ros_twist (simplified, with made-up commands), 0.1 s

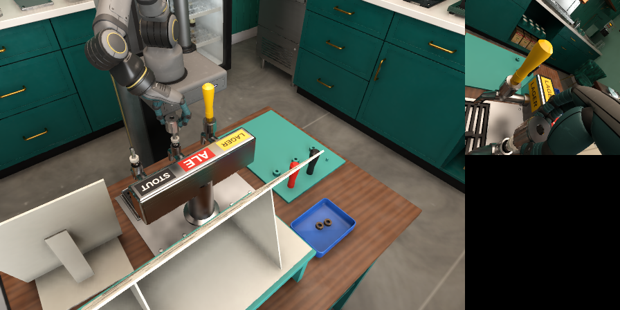R 421 -181 264, -4 2 -100, 65 76 -1, 29, tips 13 15 104, 20 57 105, 5 56 105. Base. Camera 968 -458 747, -54 46 -71, 63 77 2

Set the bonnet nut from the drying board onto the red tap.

twist: {linear: {x: 0.000, y: -0.001, z: -0.018}, angular: {x: 0.00, y: 0.00, z: 0.00}}
gripper: {position: 0.014}
thumb: {thumb_x: 0.000, thumb_y: 0.000, thumb_z: 0.000}
index: {index_x: 0.000, index_y: 0.000, index_z: 0.000}
middle: {middle_x: 0.000, middle_y: 0.000, middle_z: 0.000}
cmd_vel: {linear: {x: 0.000, y: 0.000}, angular: {z: 0.00}}
